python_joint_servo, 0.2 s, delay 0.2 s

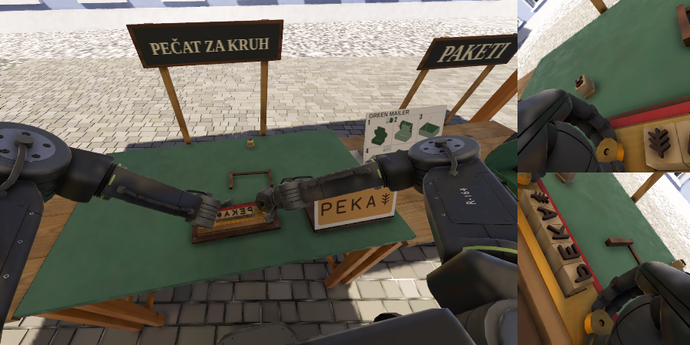R joints 85 43 -118 114 32 -46 74, 478 -104 47, -1 0 -100, 90 44 -1, 19, tips 11 24 104, 20 55 105, 5 57 105, -8 33 50, -18 33 44. L joints 100 16 -137 110 51 -71 140, 482 105 48, 0 0 -100, -87 -50 0, 20, tips 13 -23 104, 20 -54 105, 5 -57 104, -8 -33 50, -17 -33 45. Torso joints 800. Base. Camera 133 -17 611, 68 -13 -73, -19 -98 0
right.servo_j([1.482, 0.745, -2.063, 1.993, 0.565, -0.796, 1.299])
right.gripper.move(0.019)
right.move_thumb(0.011, 0.024, 0.104)
right.move_index(0.020, 0.055, 0.105)
right.move_middle(0.005, 0.057, 0.105)
right.move_ring(-0.008, 0.033, 0.050)
right.move_little(-0.018, 0.033, 0.044)
left.servo_j([1.745, 0.280, -2.385, 1.922, 0.892, -1.237, 2.451])
left.gripper.move(0.020)
left.move_thumb(0.013, -0.023, 0.104)
left.move_index(0.020, -0.054, 0.105)
left.move_middle(0.005, -0.057, 0.104)
left.move_ring(-0.008, -0.033, 0.050)
left.move_little(-0.017, -0.033, 0.045)
torso.move(0.800)
base.move(0.000, 0.000, 0.000)

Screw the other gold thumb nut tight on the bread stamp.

right.servo_j([1.483, 0.510, -2.064, 1.964, 0.660, -1.371, 2.099])
right.gripper.move(0.004)
right.move_thumb(0.014, 0.041, 0.099)
right.move_index(0.019, 0.046, 0.103)
right.move_middle(0.005, 0.047, 0.101)
right.move_ring(-0.008, 0.034, 0.049)
right.move_little(-0.018, 0.034, 0.044)
left.servo_j([1.693, 0.639, -2.340, 1.984, 0.482, -0.661, 1.554])
left.gripper.move(0.004)
left.move_thumb(0.014, -0.042, 0.098)
left.move_index(0.019, -0.046, 0.103)
left.move_middle(0.005, -0.051, 0.102)
left.move_ring(-0.009, -0.034, 0.048)
left.move_little(-0.017, -0.033, 0.044)
base.move(0.000, 0.000, -0.001)
